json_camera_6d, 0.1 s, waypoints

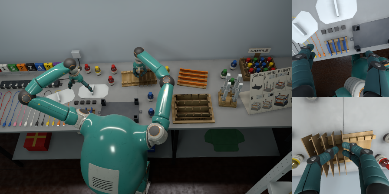R -45 -164 1869, 0 56 83, -100 0 0, 8, tips 0 -13 145, 12 12 147, -12 12 146. L -424 -57 1650, 5 57 82, 96 19 -19, 126, tips 0 75 145, 12 -74 147, -12 -74 147. Base. Camera 1551, -5 -57 -82
{"right": {"position": [-0.045, -0.164, 1.869], "rotation": [0.004, 0.825, -0.565, -1.000, 0.003, -0.001], "gripper": 0.008, "thumb": [0.000, -0.013, 0.145], "index": [0.012, 0.012, 0.147], "middle": [-0.012, 0.012, 0.146]}, "left": {"position": [-0.424, -0.057, 1.650], "rotation": [0.264, -0.802, 0.535, 0.963, 0.190, -0.190], "gripper": 0.126, "thumb": [0.000, 0.075, 0.145], "index": [0.012, -0.074, 0.147], "middle": [-0.012, -0.074, 0.147]}, "base": [0.000, 0.000, 0.000]}

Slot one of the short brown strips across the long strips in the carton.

{"right": {"position": [-0.054, -0.163, 1.883], "rotation": [0.069, 0.821, -0.567, -0.998, 0.058, -0.038], "gripper": 0.008, "thumb": [0.000, -0.013, 0.145], "index": [0.012, 0.012, 0.147], "middle": [-0.012, 0.012, 0.146]}, "left": {"position": [-0.424, -0.057, 1.650], "rotation": [0.264, -0.802, 0.535, 0.963, 0.189, -0.191], "gripper": 0.126, "thumb": [0.000, 0.075, 0.145], "index": [0.012, -0.074, 0.147], "middle": [-0.012, -0.074, 0.147]}, "base": [0.000, 0.000, 0.000]}
